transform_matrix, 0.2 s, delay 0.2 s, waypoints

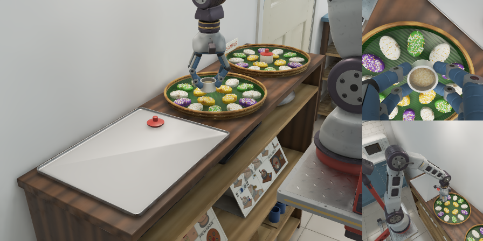R 704 -51 89, 1 1 -100, 79 61 1, 33, tips 18 -24 146, 18 24 146, -18 24 146, -18 -23 146. Camera 139 914 544, 50 -73 -46, -83 -56 -3
matrix: -0.615 0.789 0.008 0.704 0.789 0.615 0.009 -0.051 0.002 0.012 -1.000 0.089; gripper: 0.033; thumb: 0.018 -0.024 0.146; index: 0.018 0.024 0.146; middle: -0.018 0.024 0.146; ring: -0.018 -0.023 0.146

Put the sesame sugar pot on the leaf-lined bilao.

matrix: -0.614 0.789 0.009 0.721 0.789 0.614 0.002 -0.120 -0.004 0.008 -1.000 0.066; gripper: 0.019; thumb: 0.018 -0.023 0.146; index: 0.018 0.021 0.146; middle: -0.018 0.021 0.145; ring: -0.018 -0.021 0.147
